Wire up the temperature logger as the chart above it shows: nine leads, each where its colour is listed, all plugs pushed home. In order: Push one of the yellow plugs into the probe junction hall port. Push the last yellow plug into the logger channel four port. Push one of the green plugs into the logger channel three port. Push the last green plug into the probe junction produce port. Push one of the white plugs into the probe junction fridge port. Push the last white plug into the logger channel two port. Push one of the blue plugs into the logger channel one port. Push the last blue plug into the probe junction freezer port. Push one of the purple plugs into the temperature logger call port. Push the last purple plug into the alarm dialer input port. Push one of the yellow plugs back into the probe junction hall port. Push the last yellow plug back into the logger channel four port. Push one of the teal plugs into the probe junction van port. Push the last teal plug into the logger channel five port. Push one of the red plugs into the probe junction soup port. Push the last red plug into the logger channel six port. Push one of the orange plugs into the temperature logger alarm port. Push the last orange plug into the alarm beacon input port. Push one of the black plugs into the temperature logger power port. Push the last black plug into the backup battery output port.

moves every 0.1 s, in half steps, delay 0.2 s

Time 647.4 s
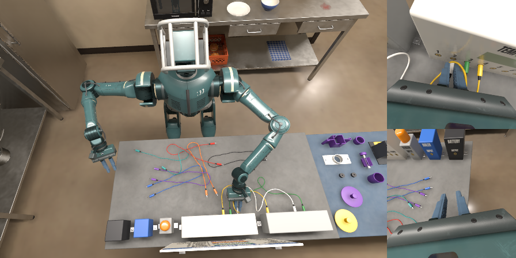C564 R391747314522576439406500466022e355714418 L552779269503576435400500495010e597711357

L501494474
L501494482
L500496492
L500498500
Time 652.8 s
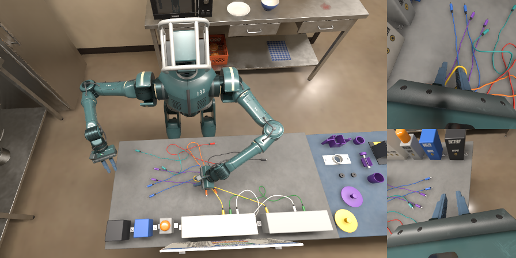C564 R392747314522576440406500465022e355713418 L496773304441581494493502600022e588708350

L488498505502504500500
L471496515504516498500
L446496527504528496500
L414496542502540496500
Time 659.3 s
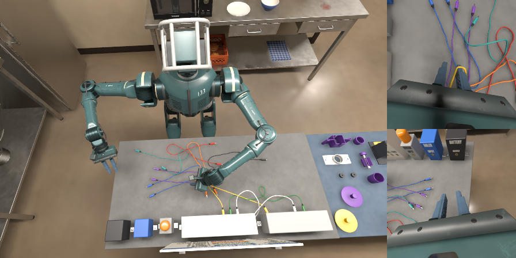C564 R392747313522576440406500465022e355713417 L493774306449586510520501598022e579709345

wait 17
L461494520502508500500
L440492531502516496500
L411490545500524494500
L382490561500528494500
L494498502500500498500 B500500500
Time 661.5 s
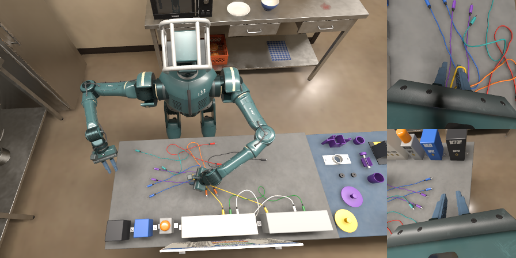C564 R393747313522577440406500465022e355713417 L490774307453588513527500596021e574708342

L494496504500496502500 B500500500
hold
hold
hold
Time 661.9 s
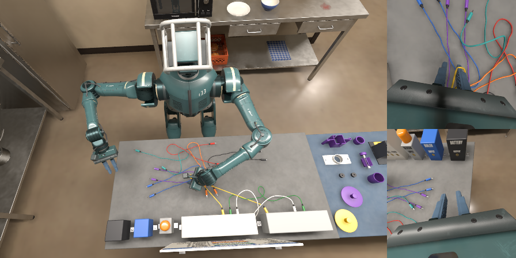C564 R393747313522577440406500465022e355713417 L492774306459590513532501595022e574707342

hold
L471496512
L475496511
hold
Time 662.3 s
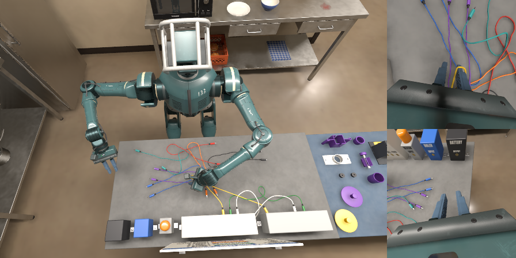C564 R393747313523577440406500465022e355713417 L492775306459590513532501595022e574708342

L477496511
hold
L479496511
L479496511
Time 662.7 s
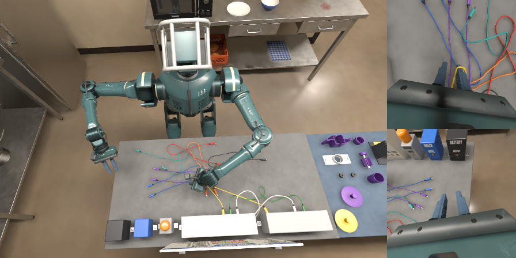C564 R393747313523577440406500465022e355713417 L492775306458590513532501595022e574708342

L481498509
L479498509
hold
hold
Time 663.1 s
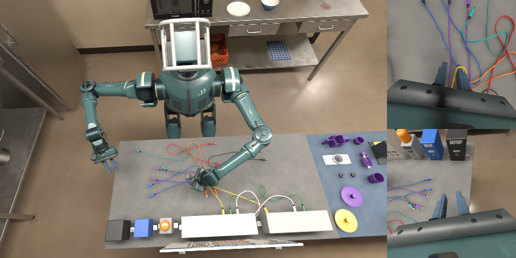C564 R393747313523576440406500465022e355713417 L492775306458590513532501595022e575708343

hold
hold
hold
hold
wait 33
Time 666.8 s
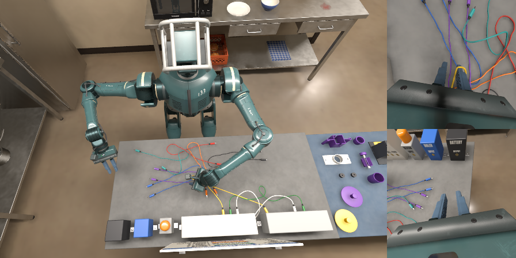C564 R393747313523576440406500465022e355713417 L492775306458590513531501595022e575708343

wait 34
L456494528504498506500
L431490546506498508500
L400486568507500512500
L387488584507500510500
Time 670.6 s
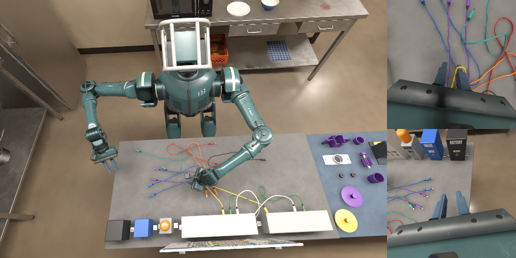C564 R393747313523577440406500465022e355713417 L488774309456589514531501595021e574708342

L372484609511498515500
L354480628513498517500
L572510430491496489500
hold
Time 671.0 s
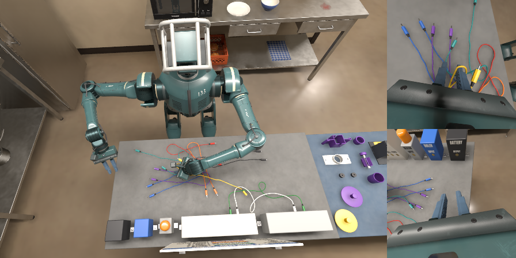C564 R392747314523576439406500465022e355713417 L464771327449584517532500595022e563709339

hold
hold
hold
hold
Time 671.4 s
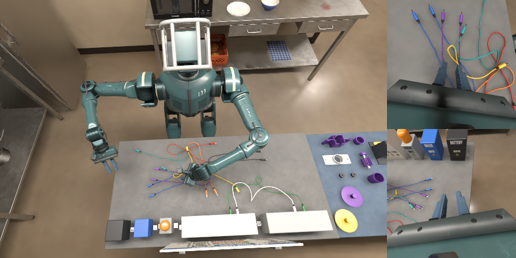C564 R392747313523576440406500465022e355713417 L480773313454588513532502595022e570709341

hold
L500500500
hold
L492500500502494502500
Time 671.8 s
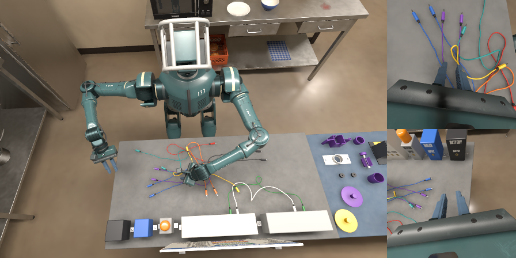C564 R392747313523576440406500465022e355713417 L480773313454588513531502595022e570709341

L478498497504484504500
L452498493506470506500
L422498490505456510500
L401498488503448514500
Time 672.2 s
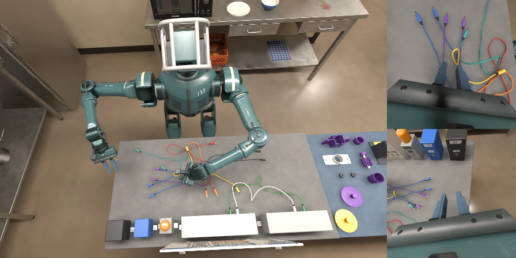C564 R393747313523576440406500465022e355713417 L475773312451586510520501598022e568709340

L389502486501444516500
L395508486499448514500e419478487
L407512487497454512500e414476491
Re500508502 L424516490497464510500e426486496
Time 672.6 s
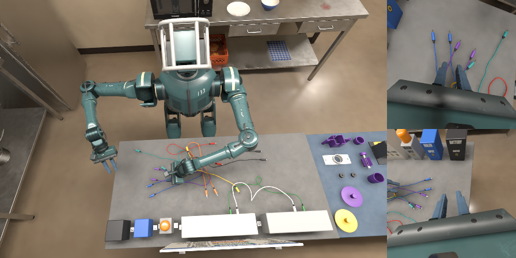C564 R392747313523576440406500465022e355713417 L454774309442581490482500598022e554707338

L446520491498474508500
L470514492498484506500
L488508495
L498502498
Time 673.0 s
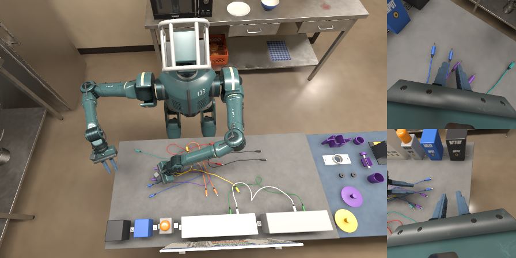C564 R392747313523576440406500465022e355714417 L442777307441577476463500593022e542706337

L500500500500500500500
hold
L494506496
L481516489500502500500
L469526486500504500500
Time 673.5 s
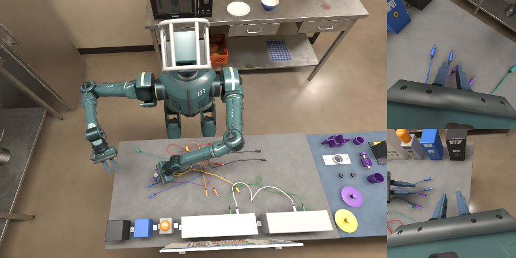C564 R392747313523576440406500465022e355714417 L441777307441577476462500593022e541707337

L467536484500504500500
L471540486
L477538489
L482528491
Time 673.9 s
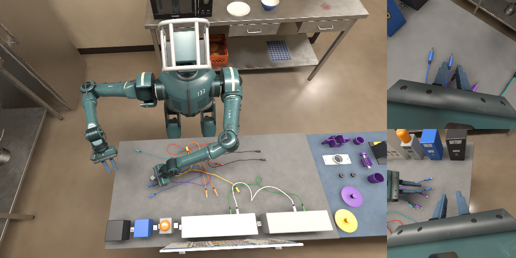C564 R392747313523576440406500465022e355714417 L435783304441577478465500594022e534714339

L488522493
L492514498
hold
hold
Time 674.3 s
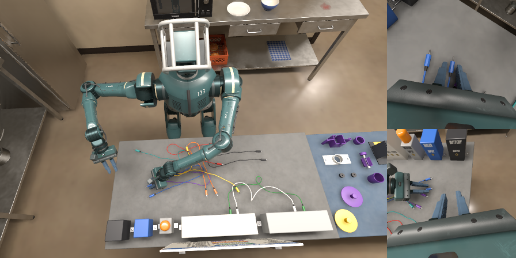C564 R392747313523576440406500465022e355714417 L432789303440577478465500594022e530718340

hold
L498504500500500500478
hold
hold
hold
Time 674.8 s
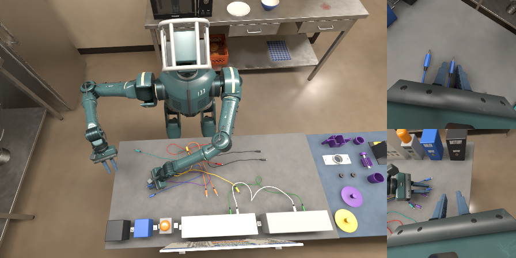C564 R393747313523576440406500465022e355714417 L432789302441577477464501593015e530718340

hold
hold
hold
hold
hold
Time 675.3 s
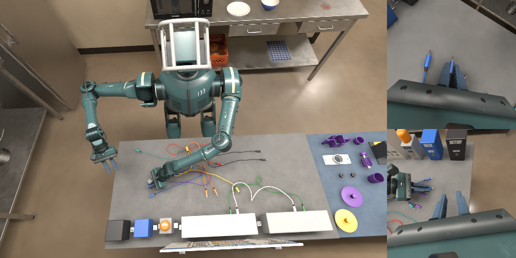C564 R393747313523576440406500465022e355714417 L432789302441577477464501593011e530718340

hold
L504472502500498504500
L512438505500496506500
L534400504495490510500
L556384509495486514500
L578376510495484516500
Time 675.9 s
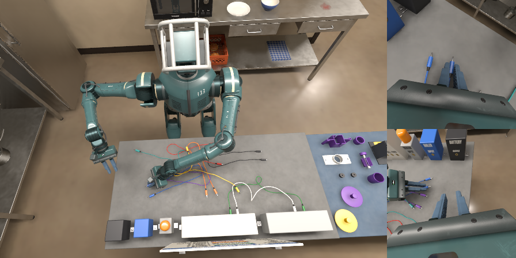C564 R392747313523576440406500465022e355714417 L435778303438574473461501592011e536709338

L592378511493482514500
L599382512493480514500e621448517
L601388512493480514500e619450529
L605390512493480512500
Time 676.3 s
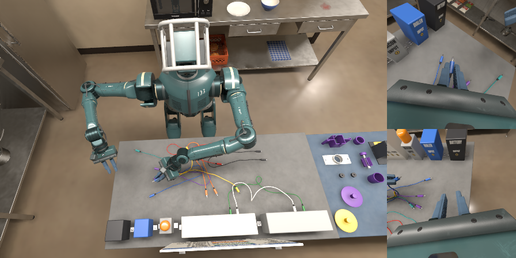C564 R393747313523576440406500465022e355714417 L453752305435565461449500586011e560696339

L607392512491480510500
L608390510491480510500e607460558
L608392510491480510500e602454570
L607390512491482510500e594456580
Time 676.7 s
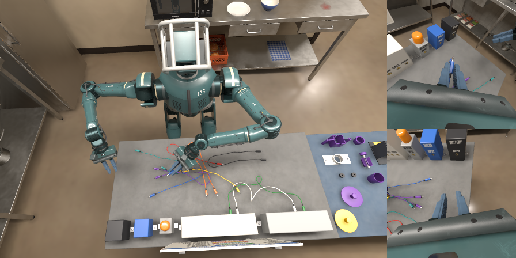C564 R392747313523576440406500465022e355714417 L475729308436557448437500578011e583687349

L605390512491482510500e587464587
L604386510491482510500e579472591
L602386510492484508500e569480592
L598384510490484505500e561486590
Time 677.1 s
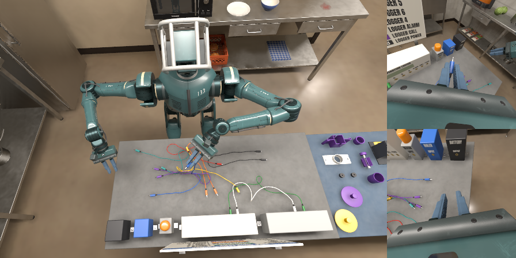C564 R392747313523576440406500465022e355714417 L497706310440549437427499568011e602680366

L596382510490484507500e547494583
L594378509492484508500e538498572
L590376509492486506500e529498560
L586374509492486506500e517494547
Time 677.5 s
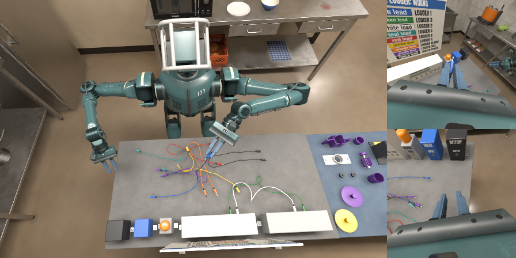C564 R392747313523576440406500465022e355714417 L517681312446541427420500560011e613678384

L578378508492488506500e510492535
L568384508492490506500e503486524
L560392507492490504500
L550402507494492504500
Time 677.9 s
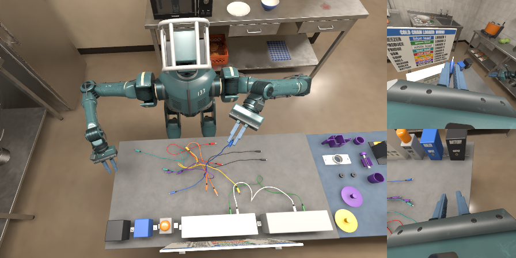C564 R392747313523576440406500465022e355714417 L533656314451535420415500553011e615676392

L542410504494494504500
L534420502494494502500
L530428502496494502500
L524436503496496502500
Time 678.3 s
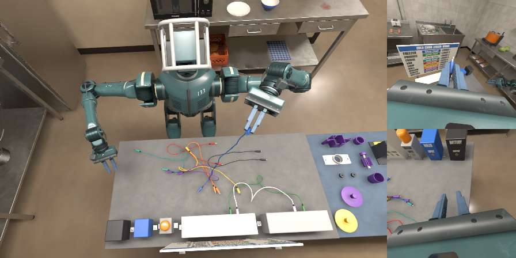C564 R392747313523576440406500465022e355714417 L543636315454530417412500548011e613672392

L522440503496496502500
L520440503496496502500e484472501
L518440501e482470501
L516440501498498502500
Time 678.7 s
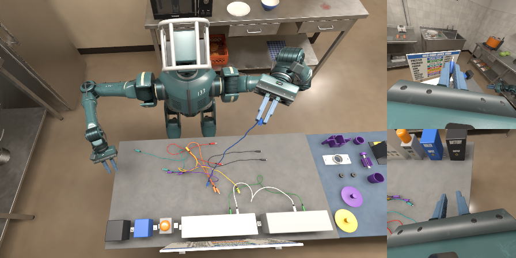C564 R392747313523576440406500465022e355714417 L548623316456528415411500546011e610666391

L514440501496498502500
L514436501496498502500
L514432503496498502500
L512424503
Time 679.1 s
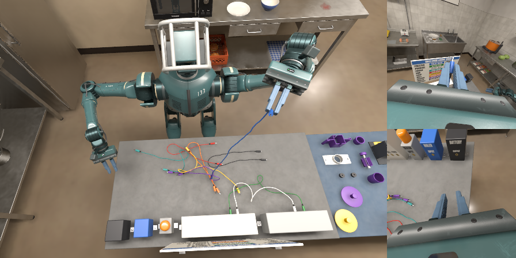C564 R393747313523576440406500465022e355714417 L551610316457526414411500545011e605660390

L510416501496498502500
L506416500
L504426500496498502500
L502454500
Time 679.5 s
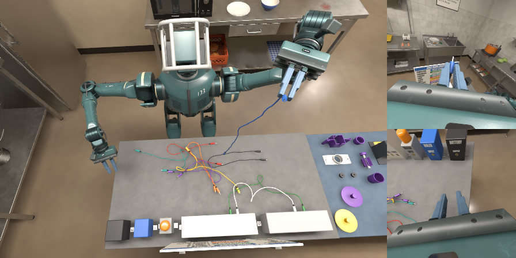C564 R392747313523576440406500465022e355714417 L553593316457524413410500544011e595650388

hold
hold
hold
hold
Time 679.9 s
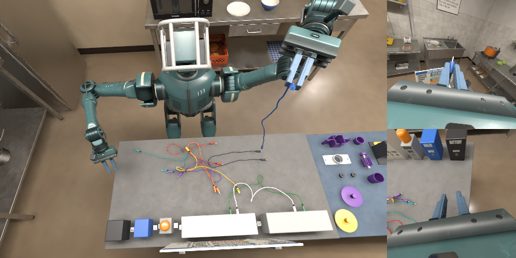C564 R393747313523576440406500465022e355714417 L553588316457522412410500544011e590646388

hold
hold
hold
hold
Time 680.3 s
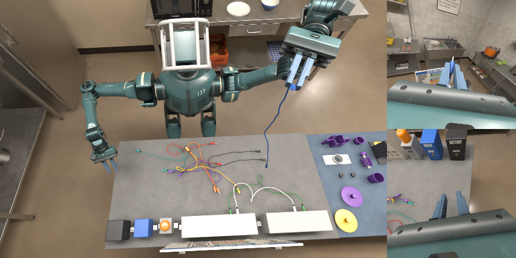C564 R392747313523576440406500465022e355714417 L553588316457522412410500544011e590646388

hold
hold
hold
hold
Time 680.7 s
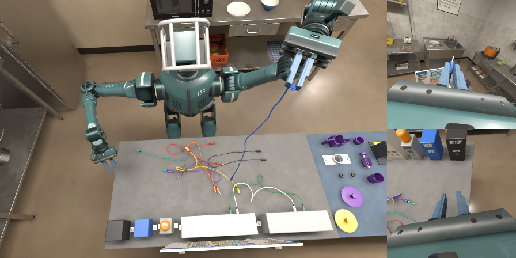C564 R392747313523576440406500465022e355714417 L553588316457523412410500544011e590646388

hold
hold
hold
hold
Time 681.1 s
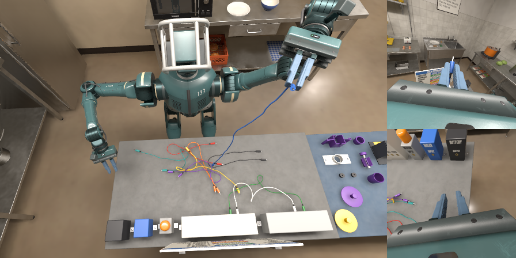C564 R392747313523576440406500465022e355714417 L553588316457523412410500544011e590646388

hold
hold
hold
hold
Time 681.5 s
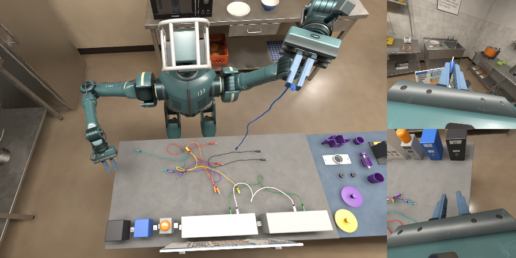C564 R392747313523576440406500465022e355714417 L553588316457523412410500544011e590646388

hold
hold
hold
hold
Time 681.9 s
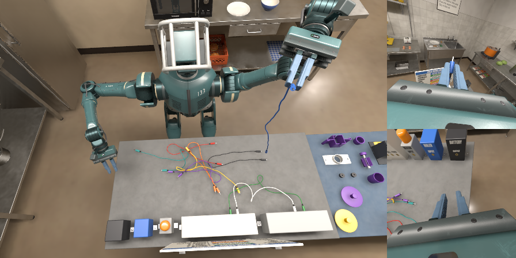C564 R392747313523576440406500465022e355714417 L553588316457523412410500544011e590646388

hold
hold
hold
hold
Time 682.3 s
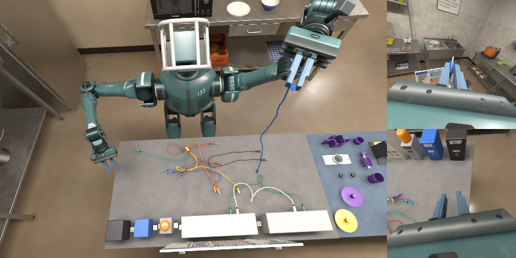C564 R392747313523576440406500465022e355714417 L553588316457523412410500544011e590646388

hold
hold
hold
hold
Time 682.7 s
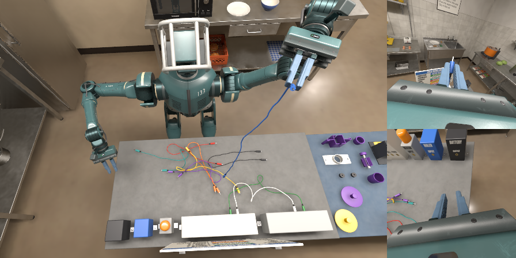C564 R392747313523576440406500465022e355714417 L553588316457523412410500544011e590646388

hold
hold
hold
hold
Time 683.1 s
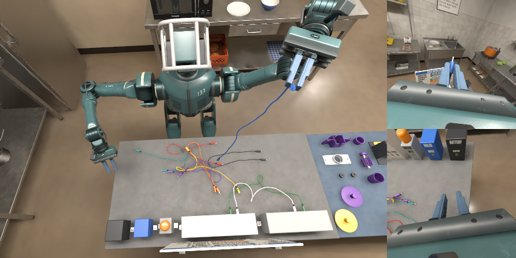C564 R392747313523576440406500465022e355714417 L553588316457523412410500544011e590646388

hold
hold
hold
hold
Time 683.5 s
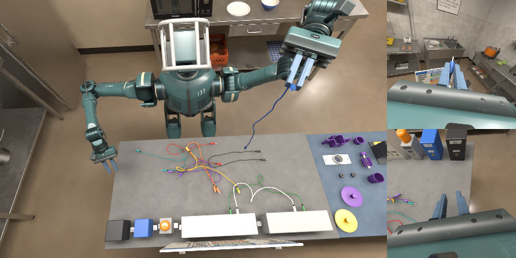C564 R392747313523576440406500465022e355714417 L553588316457523412410500544011e590646388

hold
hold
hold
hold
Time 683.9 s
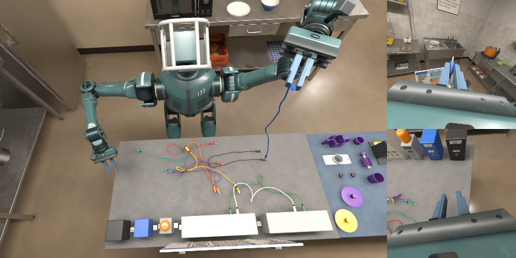C564 R392747313523576440406500465022e355714417 L553588316457523412410500544011e590646388

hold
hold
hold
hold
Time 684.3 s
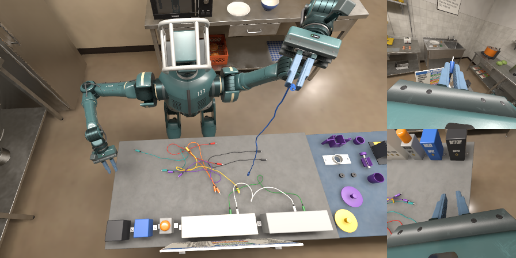C564 R392747313523576440406500465022e355714417 L553588316457523412410500544011e590646388

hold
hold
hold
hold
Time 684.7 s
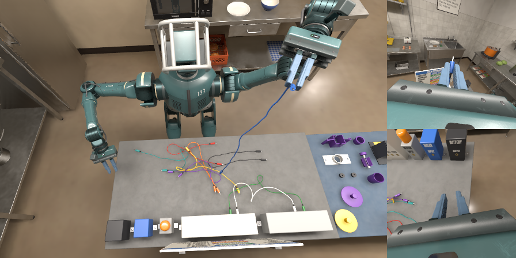C564 R392747313523576440406500465022e355714417 L553588316457523412410500544011e590646388

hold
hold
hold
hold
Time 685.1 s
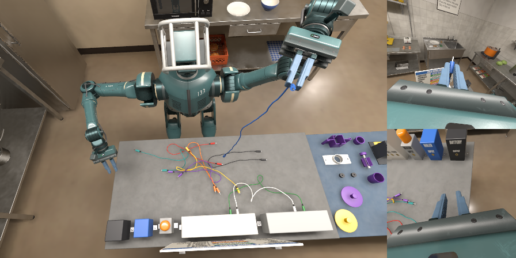C564 R392747313523576440406500465022e355714417 L553588316457523412410500544011e590646388

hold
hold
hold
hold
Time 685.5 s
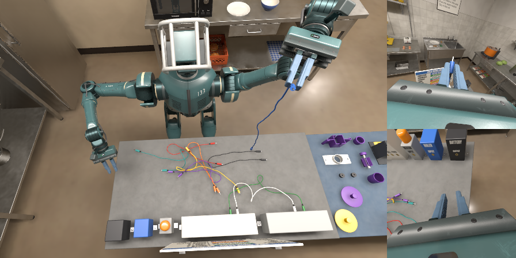C564 R392747313523576440406500465022e355714417 L553588316457523412410500544011e590646388

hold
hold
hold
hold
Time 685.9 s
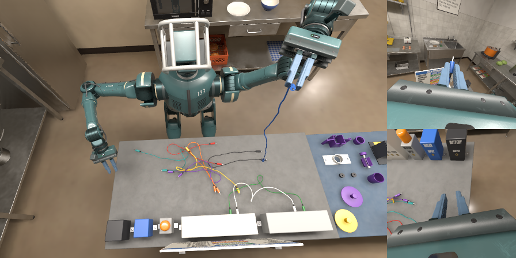C564 R392747313523576440406500465022e355714417 L553588316457523412410500544011e590646388

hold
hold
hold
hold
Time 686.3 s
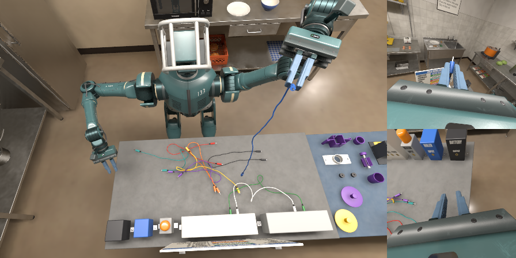C564 R392747313523576440406500465022e355714417 L553588316457523412410500544011e590646388

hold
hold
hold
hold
